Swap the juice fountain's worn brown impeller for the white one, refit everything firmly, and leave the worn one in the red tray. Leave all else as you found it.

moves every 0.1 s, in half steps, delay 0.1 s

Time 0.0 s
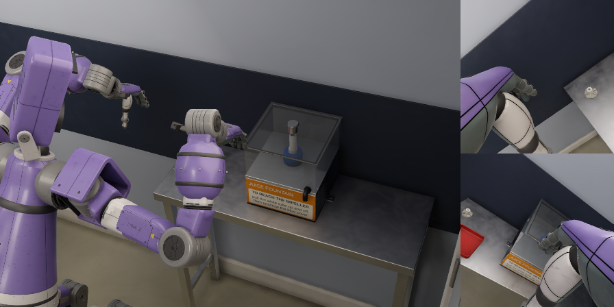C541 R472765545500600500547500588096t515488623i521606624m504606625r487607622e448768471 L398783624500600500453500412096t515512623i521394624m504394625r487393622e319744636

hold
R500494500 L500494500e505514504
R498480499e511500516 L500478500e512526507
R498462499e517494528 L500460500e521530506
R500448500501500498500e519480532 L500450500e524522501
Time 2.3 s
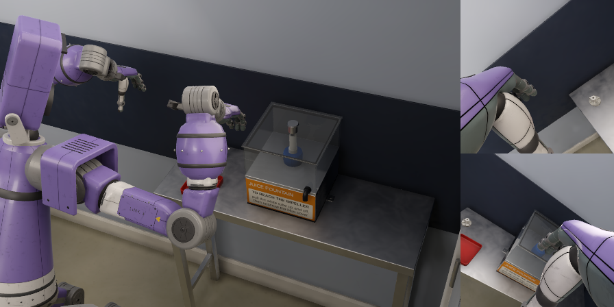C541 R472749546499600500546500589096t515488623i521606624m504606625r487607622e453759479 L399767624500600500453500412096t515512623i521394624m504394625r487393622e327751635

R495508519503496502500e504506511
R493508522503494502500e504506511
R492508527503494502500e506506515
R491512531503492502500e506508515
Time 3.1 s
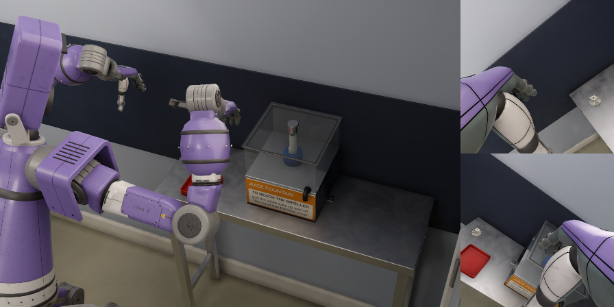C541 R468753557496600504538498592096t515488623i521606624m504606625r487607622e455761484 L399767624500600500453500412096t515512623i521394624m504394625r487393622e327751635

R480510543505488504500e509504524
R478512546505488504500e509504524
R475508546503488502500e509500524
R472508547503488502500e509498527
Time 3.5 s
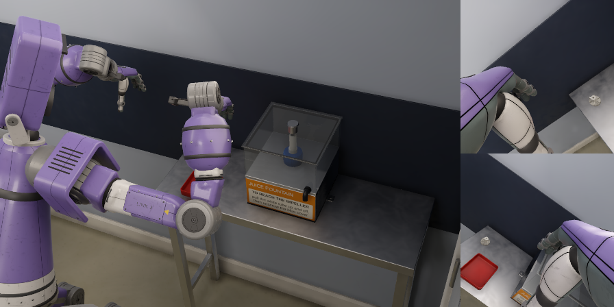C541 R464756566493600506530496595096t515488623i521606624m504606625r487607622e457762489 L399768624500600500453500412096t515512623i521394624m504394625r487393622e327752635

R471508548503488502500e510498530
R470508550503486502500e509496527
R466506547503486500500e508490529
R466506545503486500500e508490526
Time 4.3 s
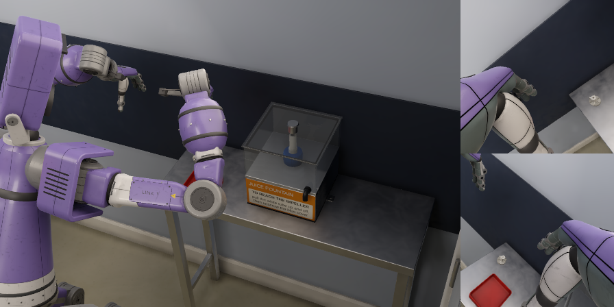C541 R451758585491599507512494599096t515488623i521606624m504606625r487607622e461758500 L399767624500600500453500412096t515512623i521394624m504394625r487393622e327751635

R470506530500490497500e504474515
R472506527500492497500e503474512
R476508525498492499500e503474510
R479508521498494496500e502474514
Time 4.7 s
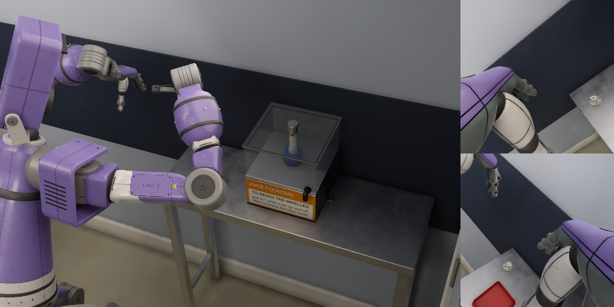C541 R445760592493600505505495600096t515488623i521606624m504606625r487607622e462753504 L399767624500600500453500412096t515512623i521394624m504394625r487393622e327751635

R481506518498494496500e502474507
R482508514498496496500e499474504 Le500500500
R486508512498496496500e499474502 Le500498500
R490508510e496476502
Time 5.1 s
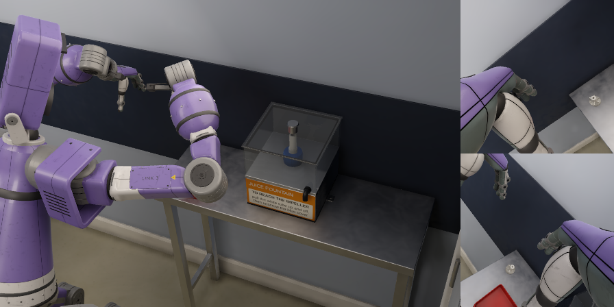C541 R441761596495600503500497600096t515488623i521606624m504606625r487607622e462747506 L399767624500600500453500412096t515512623i521394624m504394625r487393622e327751635

R491504508500498497500e497476500
R494506505498500496500e497480500
R496506505e497482500
R499506502498500499500e497484498
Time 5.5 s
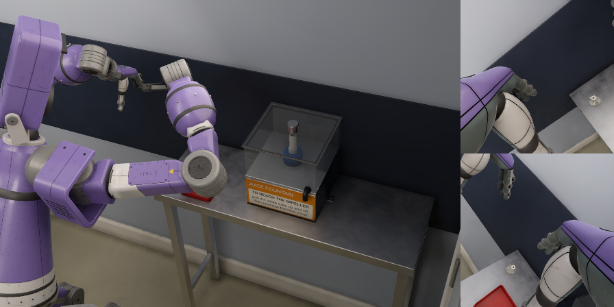C541 R439763597498600502499498600096t515488623i521606624m504606625r487607622e461742506 L399767624500600500453500412096t515512623i521394624m504394625r487393622e327751635

R499504502498500499500e497482498
R500504500e497484498
R500504500498500499500e498492499
R502504501500500497500e498494499
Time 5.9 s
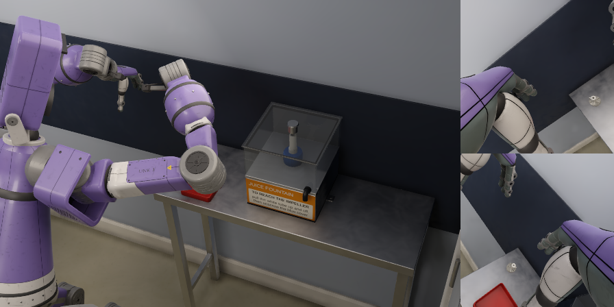C541 R439764598499600501499499600096t515488623i521606624m504606625r487607622e461739505 L399767624500600500453500412096t515512623i521394624m504394625r487393622e327751635

Re498494499
R500500500
hold
hold
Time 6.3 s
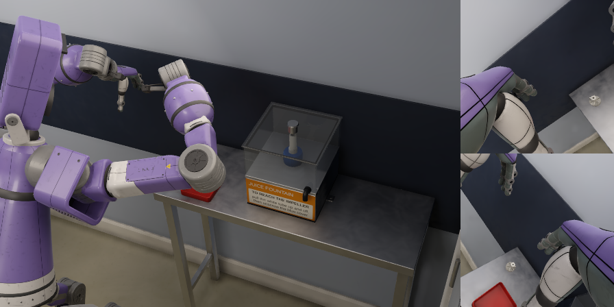C541 R439764598500600500499500600096t515488623i521606624m504606625r487607622e461738505 L399767624500600500453500412096t515512623i521394624m504394625r487393622e327751635

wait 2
B500498500
B500494500
B501491500
B501488501
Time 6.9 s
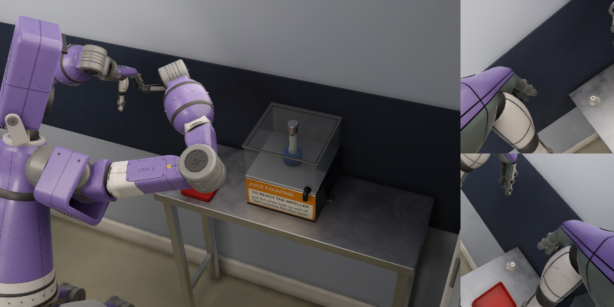C541 R440764597500600500499500600096t515488623i521606624m504606625r487607622e462738504 L399767624500600500453500412096t515512623i521394624m504394625r487393622e328751634

B501486501
B502483501
B502481501
B502478501
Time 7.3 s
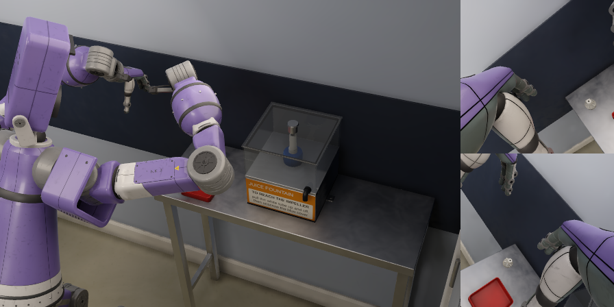C541 R445764595500600500499500600096t515488623i521606624m504606625r487607622e467738503 L404767622500600500453500412096t515512623i521394624m504394625r487393622e332751632

B502475501
B502473501
B502471501
B503469501
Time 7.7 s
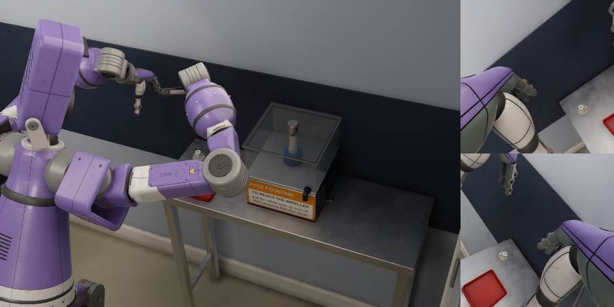C541 R454764592500600500499500600096t515488623i521606624m504606625r487607622e476738499 L413767618500600500453500412096t515512623i521394624m504394625r487393622e341751628

B503467502
B503465502
B503464502
B503462502
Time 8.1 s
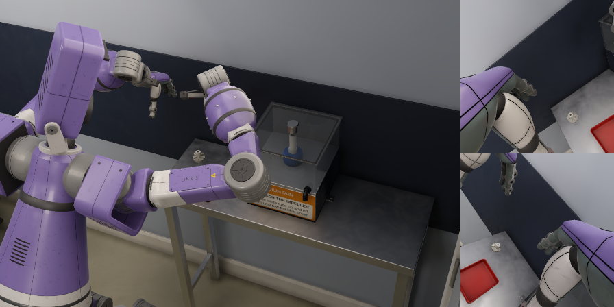C541 R468764586500600500498500600096t515488623i521606624m504606625r487607622e492738493 L427767612500600500454500411096t515512623i521394624m504394625r487393622e357751621

B503461502
B504460502
B504458502
B504458502
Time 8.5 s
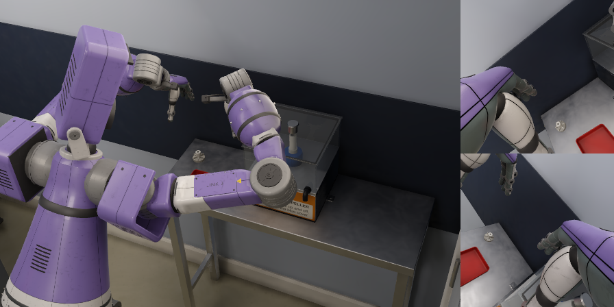C541 R480764581500600500497500600096t515488623i521606624m504606625r487607622e504738489 L440767607500600500454500411096t515512623i521394624m504394625r487393622e368751617

B503459501
B503459502
B503459502
B504459502
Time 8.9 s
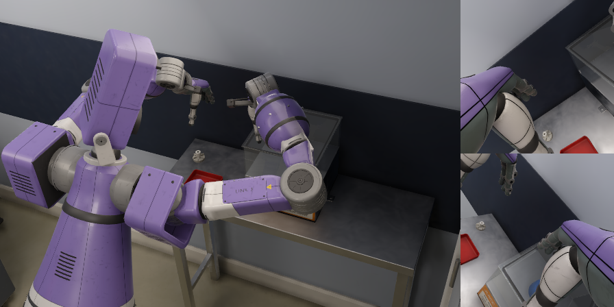C541 R496764575500600500497500600096t515488623i521606624m504606625r487607622e520738483 L455767601500600500455500411096t515512623i521394624m504394625r487393622e383751610

B504459502
B504459502
B503461502
B503461502
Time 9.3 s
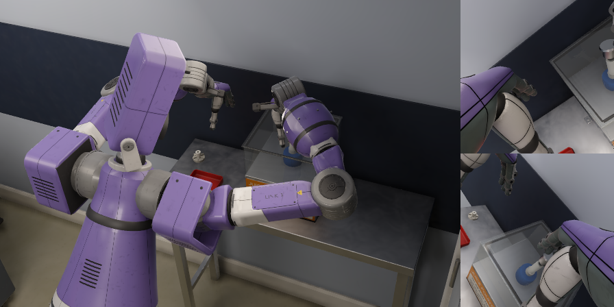C541 R512764570500600500496500600096t515488623i521606624m504606625r487607622e536738478 L471768595500600500455500411096t515512623i521394624m504394625r487393622e398751604

B503463502
B503465501
B503467501
B503468501
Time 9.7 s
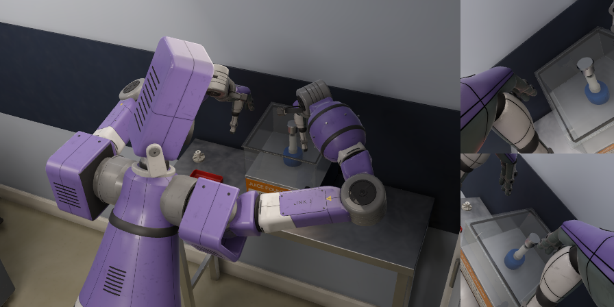C541 R526764564500600500496500600096t515488623i521606624m504606625r487607622e550738472 L485767589500600500456500410096t515512623i521394624m504394625r487393622e412751598

B502470502
B502472502
B502474501
B502477501
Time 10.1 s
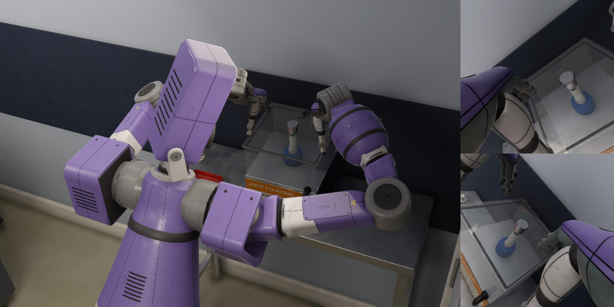C541 R537764560500600500495500600096t515488623i521606624m504606625r487607622e562738468 L496767585500600500456500410096t515512623i521394624m504394625r487393622e424751593

B502479501
B502482501
B501485500
B501488500
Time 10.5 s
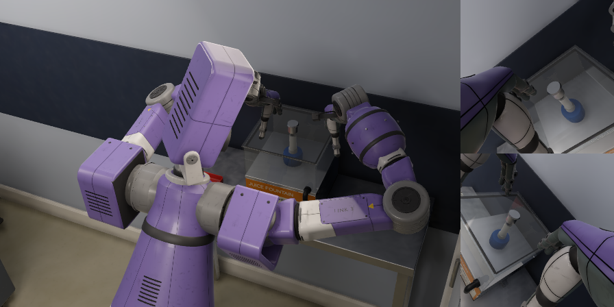C541 R546764557500600500495500600096t515488623i521606624m504606625r487607622e571738465 L504767582500600500456500410096t515512623i521394624m504394625r487393622e432751590

B501491501
B501493501
hold
hold
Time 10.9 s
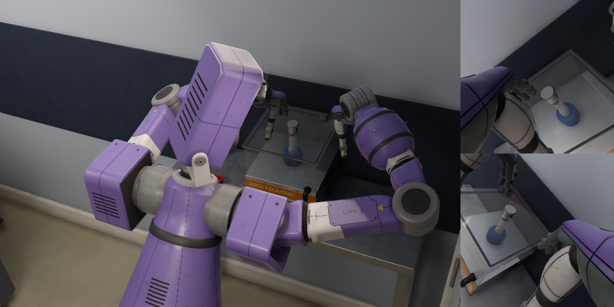C541 R549764556500600500495500600096t515488623i521606624m504606625r487607622e575738464 L508767581500600500456500410096t515512623i521394624m504394625r487393622e436751588

hold
hold
Rr500499500
Ri501500500m501500500r500482501
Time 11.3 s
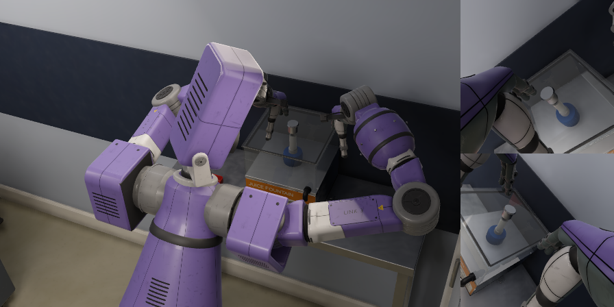C541 R549764556500600500495500600096t515488623i521606624m504606625r487607622e575738464 L508767581500600500456500410096t515512623i521394624m504394625r487393622e436751588

Ri502500500r501452490
Ri502500500m502500500r502438461
Rr502458450
Rr502484463
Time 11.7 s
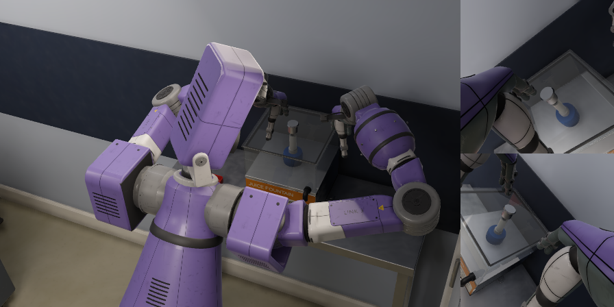C541 R549764556500600500495500600096t515488623i523605624m505606625r488556608e575738464 L508767581500600500456500410096t515512623i521394624m504394625r487393622e436751588

Rr501498481
Rr500500492
hold
Lr500501500
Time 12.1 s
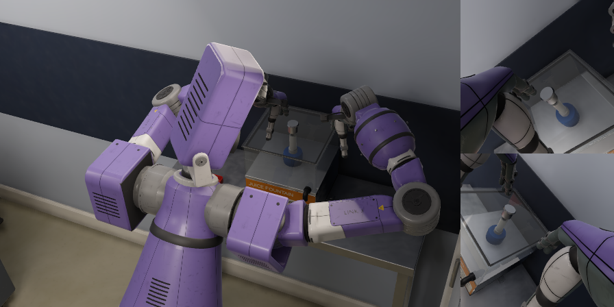C541 R549764556500600500495500600096t515488623i523606624m506606625r490540567e575738464 L508767581500600500456500410096t515512623i521394624m504394625r487393622e436751588

Li501500500m501500500r500518501
Li502500500r501548490
Li502500500m502500500r502562461
Lr502542450
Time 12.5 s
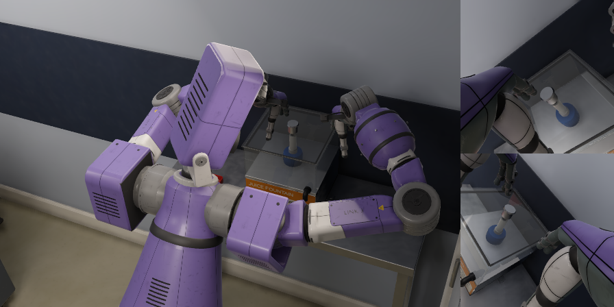C541 R549764556500600500495500600096t515488623i523606624m506606625r490540567e575738464 L508767581500600500456500410096t515512623i522395624m505394625r488417621e436751588

Lr502516463
Lr501502481
Lr500500492
R499500502t500502501i500495501m500498500 L499500502
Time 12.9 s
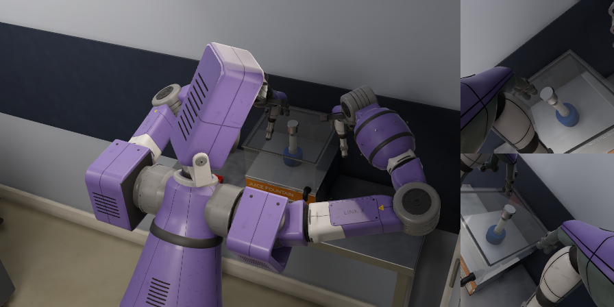C541 R549764556500600500495500600096t515488623i523606624m506606625r490540567e575738464 L508767581500600500456500410096t515512623i523394624m506394625r490460571e436751588

R488502516t500507501i500489501m500492500 L484500508500504500500e474492508
R475504536t500511501i501486501m500488500 L466500515500510500500e446484514
R458506559t500512501i501488500m500488500 L445500526500514500500e415478519
R447508573t500512500i500489500m500488500 L431500535500518500500e392474516
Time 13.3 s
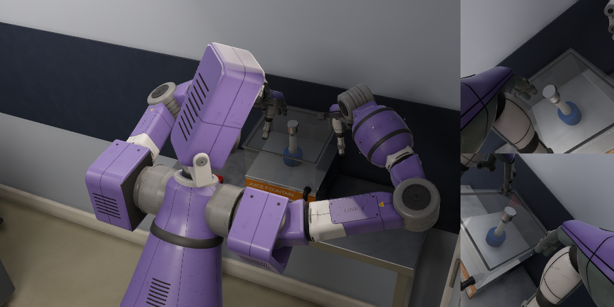C541 R547765559500600500495500600087t515495624i523594626m506599625r490540567e575736468 L505767582500600501453500412096t515512623i523394624m506394625r490459566e431749590

R444508580t500512500i500496500m500488500 L421500538500520500500e380476509
R441508584t500505500i500496500m500495500 L418498538498522499500e380498502
R441510584t500505500i500497500m500495500 L418498538498522499500e389512494
R441510581500498500500t500506500r500500499 L418500538499522502500
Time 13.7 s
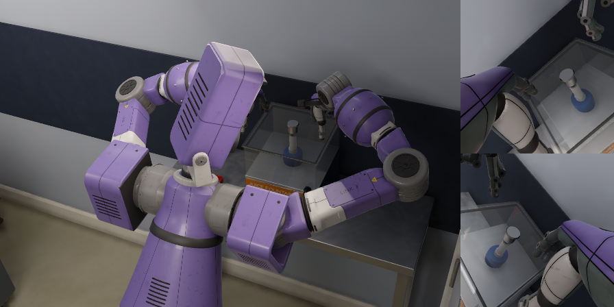C541 R536766575500600500495500600062t515508624i524585626m506585625r490540567e572731486 L490767589500600501441501419096t515512623i523394624m506394625r490459566e408746592

R443508578t499500500m500499500 L422500536499522502500
R446514577t500503500i500498500m500498500 L425502536500520500500
R458522561t500499500i500500499m501500500 L437500530498516499500
R474530538i500501500 L453500522500512500500e451518482
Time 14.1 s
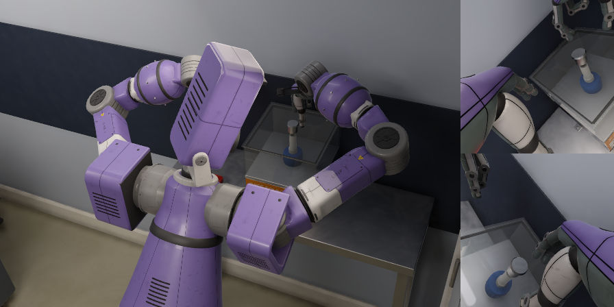C541 R524768592500600499494501600056t515511625i524582626m506583625r490540566e566728504 L473768597500600500429500429096t515512623i523394624m506394625r490459566e387750588

R491522516i500501500e491500516 L475500513500508500500
R498510503e498498503
Rm499500500
hold
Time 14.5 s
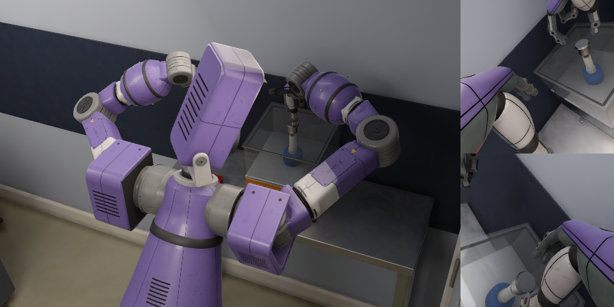C541 R521773597500600500494500600057t515511625i524583625m507582625r490540566e563729509 L467767600501600500425501434096t515512623i523394624m506394625r490459566e380752586

hold
hold
R500516497t500505500i500495500m500495500
R501532496t500510500i500489500m500489500
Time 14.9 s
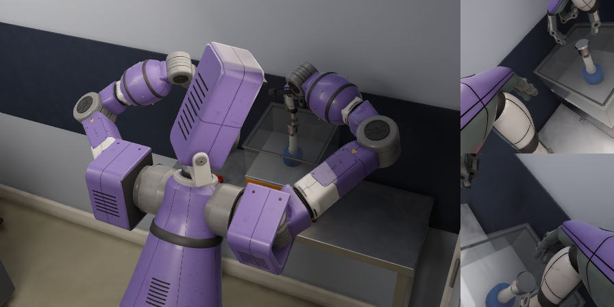C541 R521773597500600500494500600056t515511625i524582625m506582625r490540566e563729509 L467768600500600500425500434096t515512623i523394624m506394625r490459566e380752586

R501540496t500512500i500488500m500488500
R501536498t500511500i500488500m500488500
R501532498t500510500i500489500m500489500
R501522498t500504500i500499500m500499500 L498500499
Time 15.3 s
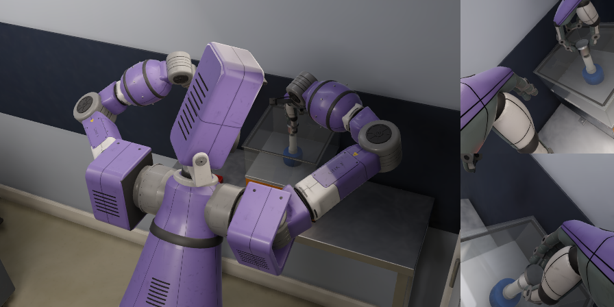C541 R521781596500600500494500600030t515524625i524568626m506568626r490540566e564732509 L467767600500600500425500434096t515512623i523394624m506394625r490459566e380752586

R500510500t501511497i499495498m500495497r500500499
R500506500t502521493i498490497m500489495r500500497
Rt503528489i498485495m500485494
Rr500500497
Rt503528489i498485495m499485494r500500497
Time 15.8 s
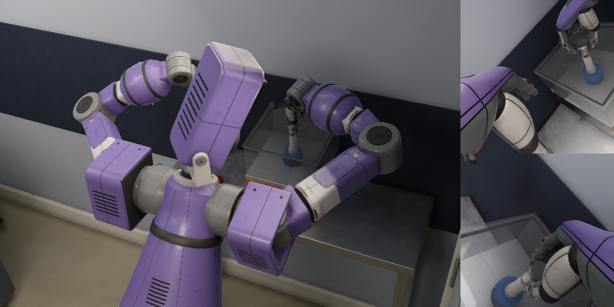C541 R521783596500600500494500600020t515530624i524564625m507565624r490540562e565734509 L467767600500600500425500434096t515512623i523394624m506394625r490459566e380752585

hold
Rr500501497
hold
Rt503526490i498486496m500486495r500501497
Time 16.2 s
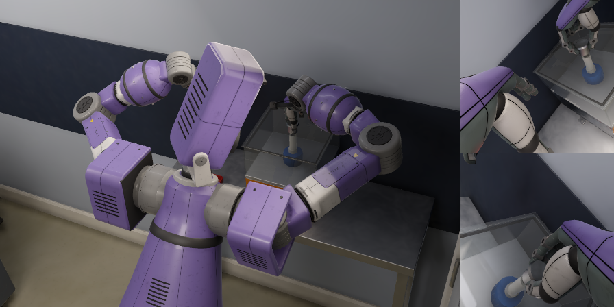C541 R521783596500600500494500600020t515530624i524564625m506564625r490541559e565734509 L467767600500600500425500434096t515512623i523394624m506394625r490459566e380752585

hold
hold
Rt502524491i498487496m499487495r500501499
R500498500t502522492i498488496m499488495 Lt500497501i500506501m500503500
R500486500i498489497m500489496r500501499 Lt500492501i500511501m500508500
